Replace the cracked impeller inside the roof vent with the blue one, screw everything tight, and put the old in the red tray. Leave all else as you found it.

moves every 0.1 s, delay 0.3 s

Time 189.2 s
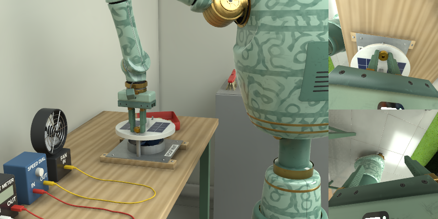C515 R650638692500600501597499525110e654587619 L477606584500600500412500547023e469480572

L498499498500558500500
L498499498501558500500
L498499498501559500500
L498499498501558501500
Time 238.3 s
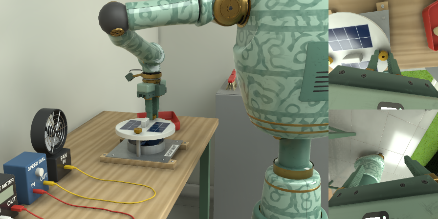C515 R650637692500600501597499525110e654587619 L487606621500600500574500567024e465517563

L500500499500558500500
L500500499500554500500
L500500500500534500500
L500500500500512500500
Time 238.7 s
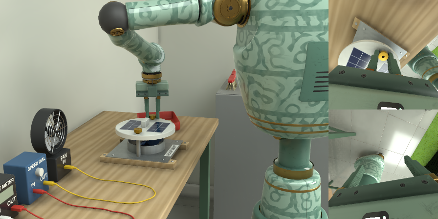C515 R650637692500600501597499525110e654587619 L487606621500600500599500484024e465516562

hold
hold
hold
hold
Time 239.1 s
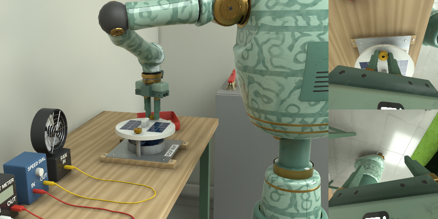C515 R650637692500600501597499525110e654587619 L487606621500600500584500446024e465516563

hold
L500501500
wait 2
L500501500500476500510
L500501500500451500500
L500500500500442500500
L501499500500442500500
L501499499500441500500
L500500500500441500500
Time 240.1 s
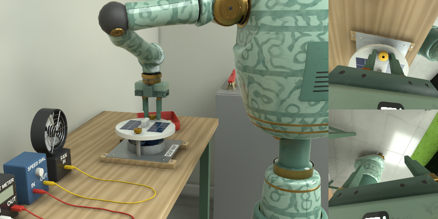C515 R650637692500600501597499525110e654587619 L487607622500600500599500490034e465517563

L500500500500442500500
L500500500500442500500
L500499499500442500500
L500499500500441500500
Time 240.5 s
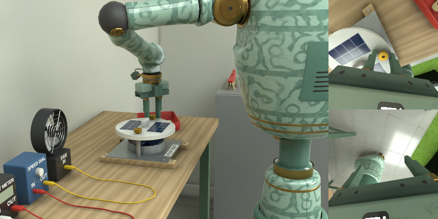C515 R650637692500600501597499525110e654587619 L487607622500600500570500571034e465517563

L500500500500441499500
L500500500500442499500
L500500499499442500500
L501499500499442500500
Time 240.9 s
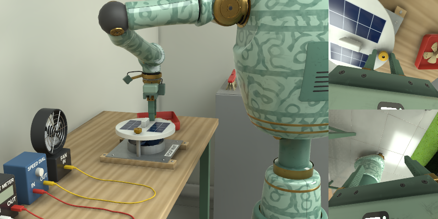C515 R650637692500600501597499525110e654587619 L487607621499600500500500600034e465516562

L501499500500442500500
L500500500500442500500
L500500500500442500500
L500499500500441500500
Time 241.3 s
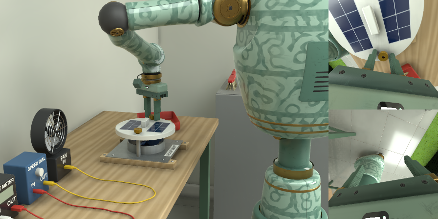C515 R650637692500600501597499525110e654587619 L487607621500600500422500563034e465516563

L500499500500441500500
L500500500500442499500
L501500500500442499500
L500500499500441500500
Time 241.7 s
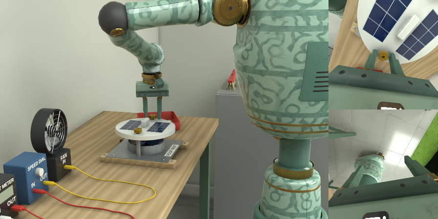C515 R650637692500600501597499525110e654587619 L487607622499600500402500479034e465516562

L500499500500441500500
L501499500500442500500
L501500500500442500500
L500500500500446500500
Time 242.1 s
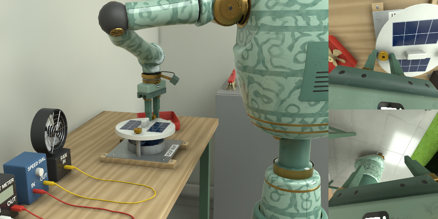C515 R650637692500600501597499525110e654587619 L487607622500600500455500411034e465516562

L500500500500466500500
hold
hold
L500499499500500500500
